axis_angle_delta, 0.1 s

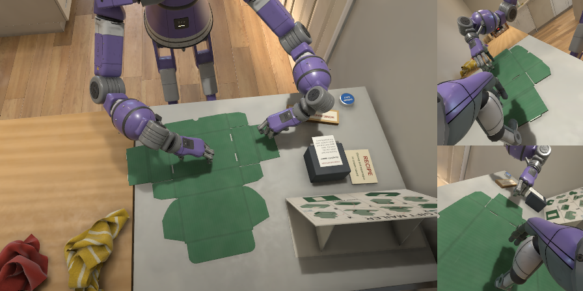R 495 -43 52, 0 0 -100, 11 99 0, 75, tips 15 2 124, 21 92 125, 4 92 125, -12 93 122. L 456 248 44, 0 -11 -99, -3 99 -11, 28, tips 16 -17 107, 16 -77 108, 6 -44 74, -10 -40 66. Base. Camera 963 -50 1030, -45 9 -89, 21 98 -1

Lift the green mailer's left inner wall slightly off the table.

right position: 0.0 0.0 0.1; rotation: 0.13 -0.98 -0.15 0.1; gripper: 7.5; thumb: 0.0 0.0 0.0; index: 0.0 0.0 0.0; middle: 0.0 0.0 0.0; ring: 0.0 0.0 0.0
left position: 0.0 -0.4 -0.7; rotation: -0.72 -0.69 0.03 0.5; gripper: 3.0; thumb: 0.0 0.1 0.0; index: 0.0 -0.1 0.0; middle: 0.0 0.0 0.0; ring: 0.0 0.0 0.0
base: 0.0 0.0 0.0
